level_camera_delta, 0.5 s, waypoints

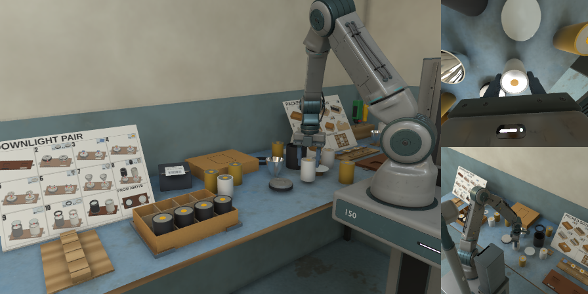R 325 387 1116, 0 100 -1, 90 -1 -43, 54. Base. Camera 469, -1 27 96, 100 3 0

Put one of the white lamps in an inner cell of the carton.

R448407465500491500490
